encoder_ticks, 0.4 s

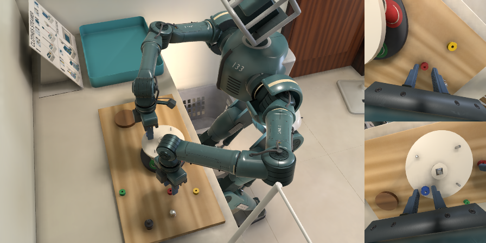R joints 105 -9 -95 62 -73 90 -111, 466 113 116, 0 1 -100, -2 100 1, 31. L joints 117 60 -119 104 -79 82 -120, 447 314 55, 0 0 -100, -35 94 0, 33. Torso joints 261. Base. Camera 602 914 1045, -21 -64 -74, -95 31 0
3246,1951,965,2749,1217,3076,781,31,3374,2735,696,3236,1149,2976,686,33,261,0,0,2048

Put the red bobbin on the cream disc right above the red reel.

3277,2028,986,2767,1228,3120,731,31,3374,2736,696,3236,1149,2976,686,33,261,0,0,2048
